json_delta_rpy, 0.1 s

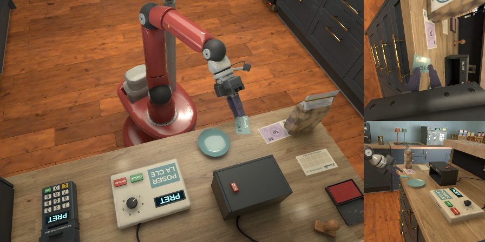R 487 59 31, 79 -9 -61, 60 -7 80, 22. Camera 769 -399 734, -44 33 -83, 59 80 1

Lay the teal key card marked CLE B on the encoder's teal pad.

{"arm": {"position": {"x": -6.1, "y": 1.2, "z": -3.0}, "rotation": {"roll": -0.2, "pitch": -1.3, "yaw": -0.4}}}
